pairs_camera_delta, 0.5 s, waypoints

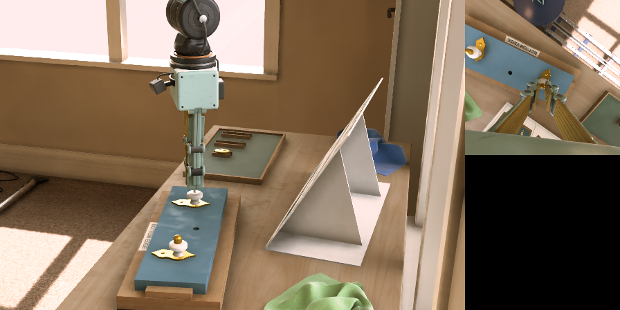R -80 45 1494, -1 93 36, -21 -36 91, 13. Base. Camera 705, 1 -93 -37

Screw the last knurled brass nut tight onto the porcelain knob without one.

position x=+0 y=+5 z=+2 rotation rx=+0.0 ry=+0.1 rz=+0.0 grip=-13 | base forward=+0 left=+0 turn_left=+0.0
